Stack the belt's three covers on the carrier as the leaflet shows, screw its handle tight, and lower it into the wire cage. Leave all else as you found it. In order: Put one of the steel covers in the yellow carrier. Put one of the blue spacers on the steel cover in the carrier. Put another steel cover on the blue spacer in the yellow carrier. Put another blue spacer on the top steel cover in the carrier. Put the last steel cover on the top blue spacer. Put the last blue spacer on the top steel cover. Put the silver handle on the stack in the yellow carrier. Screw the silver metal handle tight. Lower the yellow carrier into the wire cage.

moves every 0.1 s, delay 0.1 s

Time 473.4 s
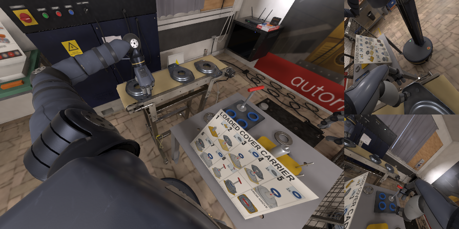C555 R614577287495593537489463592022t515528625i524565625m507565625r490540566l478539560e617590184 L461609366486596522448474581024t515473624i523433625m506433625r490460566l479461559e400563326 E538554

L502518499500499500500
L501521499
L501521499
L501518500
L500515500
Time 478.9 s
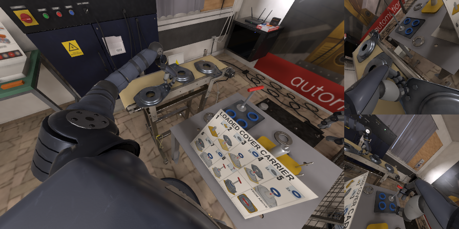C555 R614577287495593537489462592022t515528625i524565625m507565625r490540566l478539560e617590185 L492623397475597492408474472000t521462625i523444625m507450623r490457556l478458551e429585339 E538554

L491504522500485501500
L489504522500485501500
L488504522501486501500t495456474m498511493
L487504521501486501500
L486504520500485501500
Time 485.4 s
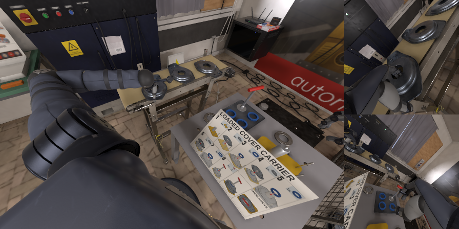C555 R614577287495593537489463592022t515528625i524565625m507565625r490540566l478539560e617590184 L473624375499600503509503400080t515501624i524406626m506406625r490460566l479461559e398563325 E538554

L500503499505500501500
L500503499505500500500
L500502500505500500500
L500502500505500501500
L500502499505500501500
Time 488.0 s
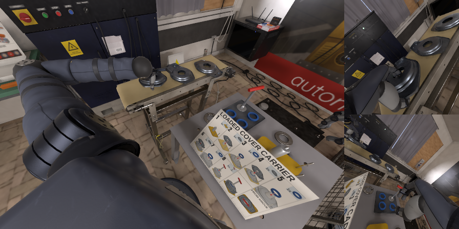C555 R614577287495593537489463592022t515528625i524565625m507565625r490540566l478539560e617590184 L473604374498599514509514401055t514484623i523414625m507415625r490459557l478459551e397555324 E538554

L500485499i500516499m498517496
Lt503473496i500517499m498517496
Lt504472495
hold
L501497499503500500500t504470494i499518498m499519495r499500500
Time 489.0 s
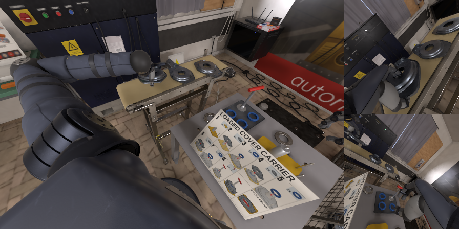C555 R614577287495593537489463592022t515528625i524565625m507565625r490540566l478539560e617590184 L473598374498599515509515402054t515485623i523415626m507416625r490457556l478458551e397554324 E538554

Lt502472495i500518498 B509500502
hold
B501500500
B502500501
B503500501
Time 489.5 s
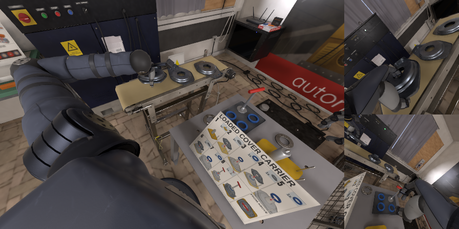C555 R614577287495593537489463592022t515528625i524565625m507565625r490540566l478539560e617590184 L473598374498599515509515402055t515485623i523415626m507416625r490457556l478458551e397554324 E538554

B504500501
B505500501
B506500502
B506500502
B507500502
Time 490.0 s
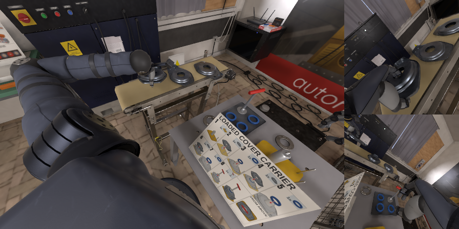C555 R614577287495593537489463592022t515528625i524565625m507565625r490540566l478539560e617590184 L473598374498599515509515402055t515485623i523415626m507416625r490457556l478458551e396554323 E538554

B508500502
B509500503
B509500503
L500497499 B510500503
B510500503
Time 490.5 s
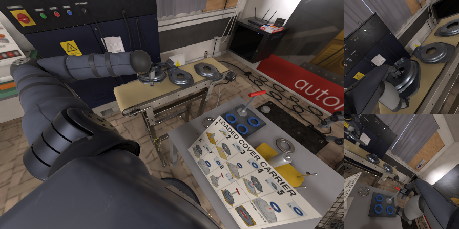C555 R614577287495593537489463592022t515528625i524565625m507565625r490540566l478539560e617590183 L473598374498599515509515402055t515485623i523415626m507416625r490457556l478458551e396554323 E538554

B510500503
B510500503
B511500503
B511500503
B511500503
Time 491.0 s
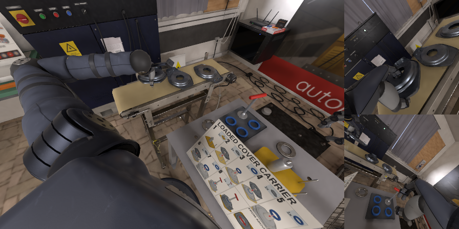C555 R614577287495593537489463592022t515528625i524565625m507565625r490540566l478539560e617590183 L473598374498599515509515402055t515485623i523415626m507416625r490457556l478458551e396554323 E538554

B511500503
B511500503
B510500503
B510500503
B510500503
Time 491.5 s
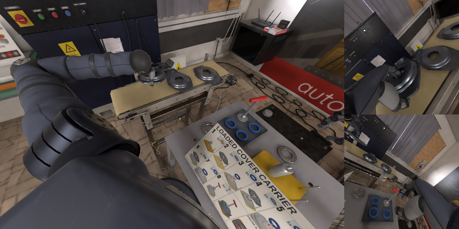C555 R614577287495593537489463592022t515528625i524565625m507565625r490540566l478539560e617590184 L473598374498599515509515402055t515485623i523415626m507416625r490457556l478458551e396554323 E538554

B509500503
B508500503
B508500502
B508500502
B507500502
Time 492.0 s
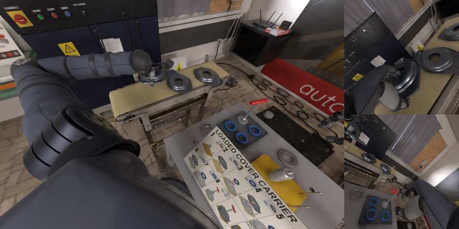C555 R614577287495593537489463592022t515528625i524565625m507565625r490540566l478539560e617590184 L473598374498599515509515402055t515485623i523415626m507416625r490457556l478458551e396554323 E538554

B506500502
B505500501
B504500501
B503500501
hold
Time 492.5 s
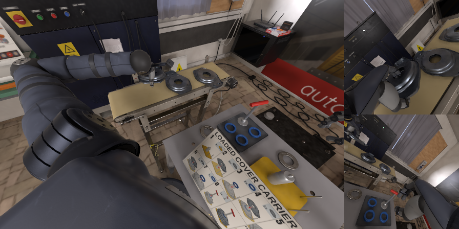C555 R614577287495593537489463592022t515528625i524565625m507565625r490540566l478539560e617590184 L473598374498599515509515402055t515485623i523415626m507416625r490457556l478458551e396554323 E538554

B501500500
hold
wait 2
Lt502473496i501517498m498519495
hold
hold
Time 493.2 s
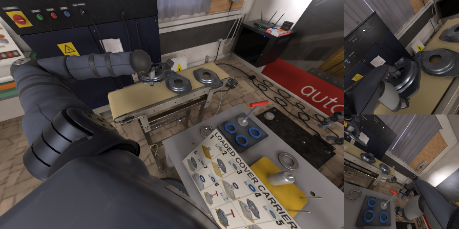C555 R614577287495593537489463592022t515528625i524565625m507565625r490540566l478539560e617590184 L473598374498599515509515402055t515485623i523415625m507416625r490457556l478458551e396554324 E538554

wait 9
Lt503471495
hold
hold
B500500496
B500500486
Lt503472496 B500500472
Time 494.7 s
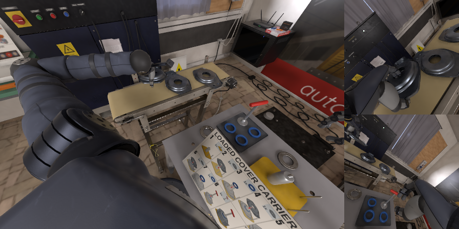C555 R614577287495593537489463592022t515528625i524565625m507565625r490540566l478539560e617590185 L473598374498599515509515402055t514486623i523416625m507416625r490457556l478458551e396554323 E538554

R501500498 L502497498 B500500459
R502500497 B500500448
L502496499 B500500439
B500500432
L501497499t504471495 B500500427
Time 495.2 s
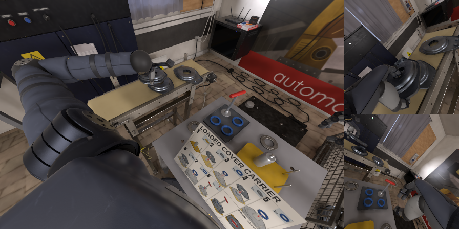C555 R614577286495593537489463592022t515528625i524565625m507565625r490540566l478539560e617590184 L473598374498599515509515402055t514486623i524416625m507416625r490457556l478458551e397555324 E538554

R501500498 B500500424
Lt503470495m498519494 B500500424
B500500426
B500500430
R499499499 B500500436
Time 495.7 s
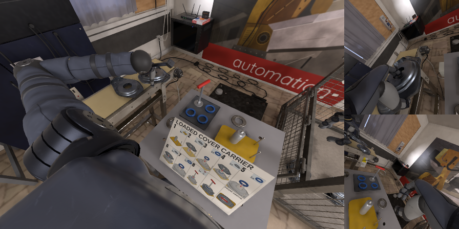C555 R614577286495593537489463592022t515528625i524565625m507565625r490540566l478539560e618590187 L473598374498599515509515402055t515486623i523416625m507416625r490457556l478458551e394555321 E538554

B500500445
B500500455
L499497499 B500500467
R499499500 B500500479
L498497499
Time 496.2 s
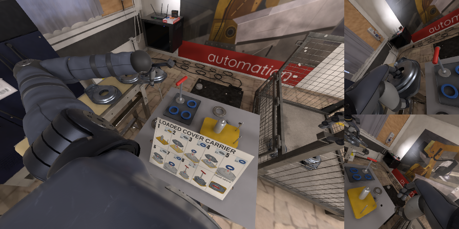C555 R614577286495593537489463592022t515528625i524565625m507565625r490540566l478539560e617590185 L473598374498599515509515402055t515486623i524416625m507416625r490457556l478458551e396555323 E538554

R499500501
R499500500 L498497499
hold
hold
hold
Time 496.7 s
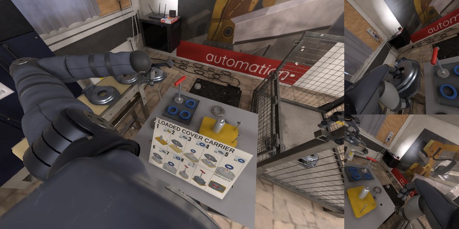C555 R614577287495593537489463592022t515528625i524565625m507565625r490540566l478539560e617590184 L473598374498599515509515402055t515486623i523416625m506416625r490457556l478458551e396554323 E538554

hold
hold
R500502499 L500500499
R500510499e500509500 L500507499e500509500
R500518499e500518500 L500515499e500518500
R500522499e500522500 L500519499e500522500
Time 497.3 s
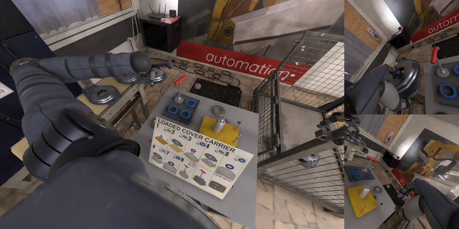C555 R614578287495593537489463592022t515528625i524565625m507565625r490540566l478539560e617590184 L473599374498599515509515402055t515486623i523416625m506416625r490457556l478458551e396554324 E538554

R500519499e500521501 L500517499e500520500
R500514499e501517501 L500512499e500516500
R500506499e501508501 L500504499
hold
hold
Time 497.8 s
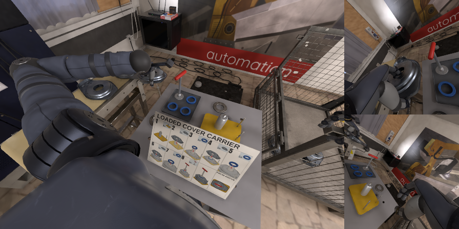C555 R614577287495593537489463592022t515528625i524565625m507565625r490540566l478539560e617590184 L473598374498599515509515402055t515486623i523416625m506416625r490457556l478458551e396554323 E538554

hold
hold
R501500502500497499500 L505497497502503500500
R501500506500494498500 L510497496502507500500
R501500511500490497500 L515497494503510500500
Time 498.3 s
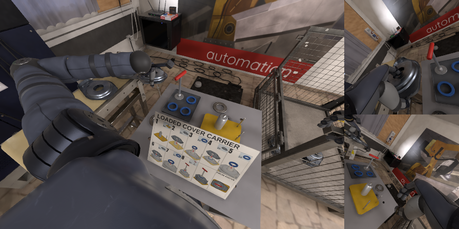C555 R614577288495593537486463592022t515528625i524565625m507565625r490540566l478539560e617590185 L474598374499599515506516401055t515486623i523416625m506416625r490457556l478458551e396554324 E538554

R503500514499488497500 L519497494504513499500
R503500517499485496500 L523497492504516499500
R503500518499484495500 L525497491504518499500
R503500519500483495500 L527497491504518499500
R503500520500483495500 L526497491504518499500
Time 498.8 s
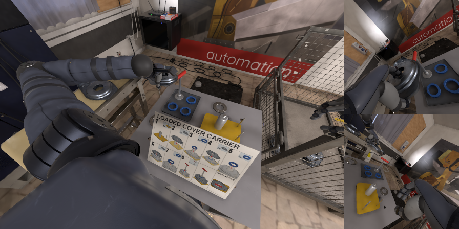C555 R615577295493594534464466587022t515528625i524565625m507565625r490540566l478539560e619588197 L484598371504598518482519403055t515486623i523416625m506416625r490457556l478458551e397557324 E538554

R503505520500483495500 L527497491504518499500
R503512519501483495500 L526497492503518498500
R503524519501483495500 L526497492503519498500
R503534519502483495500 L526497491503519498500
R502541519502484495500 L526497491503518497500t501470495i501517498
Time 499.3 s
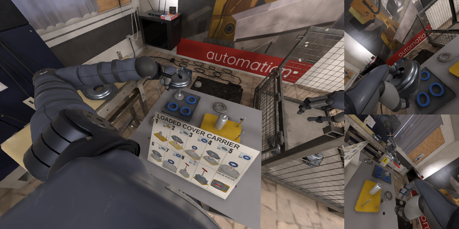C555 R617585307491594532432471568022t515528625i524565625m507565625r490540566l478539560e618586214 L500598366512597519448523418055t515486623i523416625m506416625r490457556l478458551e400564326 E538554

R502544518502484495500 L526497492503518497500
R503545517502485495500 L526498492503518497500
R503544516502486495500 L526499491503518497500
R502539514502487496500 L526501491503518497500t504471495i501516498
R501533512502489497500 L526503492502518496500
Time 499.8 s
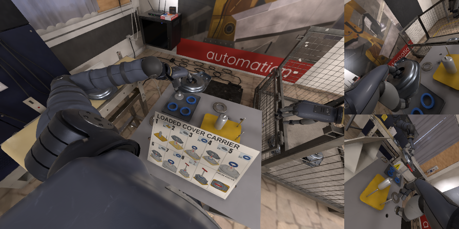C555 R618609317489594532414475545022t515528625i524565625m507565625r490540566l478539560e613589226 L514599362521596516424527441055t514486623i524416625m506416625r490457556l478458551e405572329 E538554

R501524509502492498500 L526505492502518496500
R501516506501495498500 L526506492502518496500
R501508502 L526507492501518496500
L525508492501518496500
R500499499 L525509492501518496500
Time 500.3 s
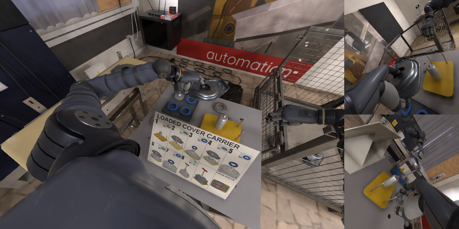C555 R619619321488594532409477534022t515528625i524565625m507565625r490540566l478539560e610588233 L529604357529595509410531469055t515486623i524416625m507416625r490457556l478458551e414580332 E538554

L526509492501518496500
L526510492500518496500
L526510493500518496500
L526511493500518496500
L526511492500518496500
